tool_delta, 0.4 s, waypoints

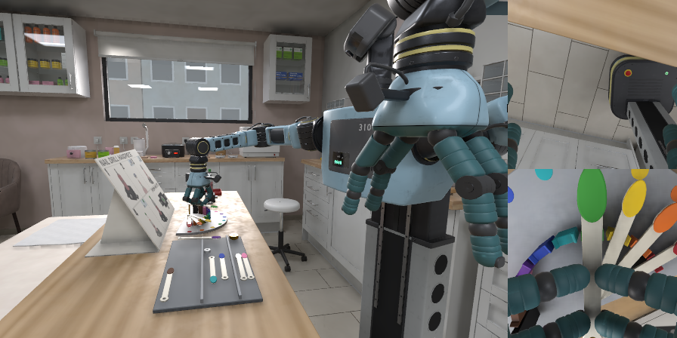R -198 273 957, 0 100 0, -38 0 -92, 2, tips 19 -9 109, 19 9 109, -19 9 109, -19 -9 109. L 157 80 250, 0 100 0, -42 0 91, 112, tips 19 66 131, 19 -66 131, -19 -66 131, -19 66 131. Base. Camera 336, 0 13 99, 100 -1 0

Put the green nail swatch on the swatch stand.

R500500508500500500498t500502499i500496497m500496497r500504497 L500500500500500500500 B500500500
